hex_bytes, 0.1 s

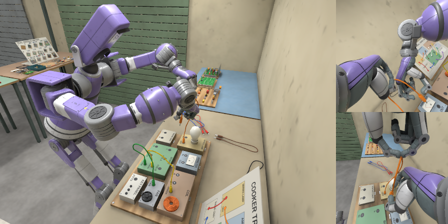R 64 461 731, -35 91 24, 78 14 61, 14, tips 17 26 107, 18 68 108, 6 44 74, -10 40 66. L 98 359 755, 25 92 -30, -66 39 64, 0, tips 18 -40 107, 19 -53 109, 6 -45 63, -10 -43 56. Base. Camera 694, 0 50 86, 100 -1 0

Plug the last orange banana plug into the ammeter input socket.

800800800800800800DE380781E7FD8067E27FF800800800800800800800800800800800800FFF800800800800800800800800800800800800800800800
